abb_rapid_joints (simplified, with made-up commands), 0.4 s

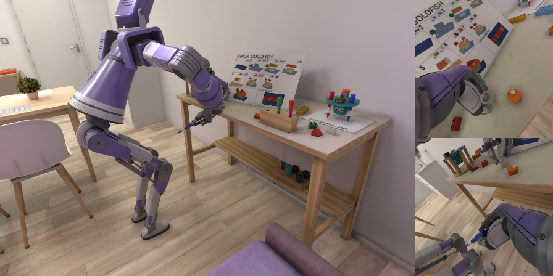R joints 41 89 -57 112 142 -38 -29, 268 -243 729, -54 63 -56, 84 44 -33, 11, tips 15 34 124, 23 60 125, 6 59 125, -10 43 56. L joints 102 -3 -86 86 34 -80 70, 510 -186 799, 0 1 -100, -95 32 0, 34, tips 15 -22 125, 24 -71 125, 6 -71 125, -10 -40 66. Torso joints 331. Base. Camera -316 -1212 1168, 51 75 -43, 81 -59 -6
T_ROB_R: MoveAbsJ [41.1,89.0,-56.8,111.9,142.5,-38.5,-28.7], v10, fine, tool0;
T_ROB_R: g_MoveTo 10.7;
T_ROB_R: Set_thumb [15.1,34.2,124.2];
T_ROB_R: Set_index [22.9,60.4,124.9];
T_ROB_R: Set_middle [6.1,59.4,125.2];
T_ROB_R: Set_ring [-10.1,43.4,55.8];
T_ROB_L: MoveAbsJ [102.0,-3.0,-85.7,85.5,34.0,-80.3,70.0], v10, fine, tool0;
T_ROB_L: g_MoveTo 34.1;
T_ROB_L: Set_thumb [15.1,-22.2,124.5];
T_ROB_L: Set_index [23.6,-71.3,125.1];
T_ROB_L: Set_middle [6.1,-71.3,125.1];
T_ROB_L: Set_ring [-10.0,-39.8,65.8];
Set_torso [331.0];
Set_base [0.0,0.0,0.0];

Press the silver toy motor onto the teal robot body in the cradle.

T_ROB_R: MoveAbsJ [41.1,88.9,-56.8,111.9,142.4,-38.5,-28.7], v10, fine, tool0;
T_ROB_R: g_MoveTo 0.0;
T_ROB_R: Set_thumb [16.7,49.2,119.2];
T_ROB_R: Set_index [21.4,51.4,121.9];
T_ROB_R: Set_middle [6.0,52.4,122.2];
T_ROB_R: Set_ring [-10.1,43.1,55.9];
T_ROB_L: MoveAbsJ [101.3,-3.0,-86.6,84.8,33.2,-79.0,70.5], v30, fine, tool0;
T_ROB_L: g_MoveTo 30.6;
T_ROB_L: Set_thumb [15.1,-25.2,124.5];
T_ROB_L: Set_index [23.6,-69.3,125.1];
T_ROB_L: Set_middle [6.1,-69.3,125.1];
T_ROB_L: Set_ring [-10.0,-40.3,65.3];
Set_base [-0.1,0.1,0.0];
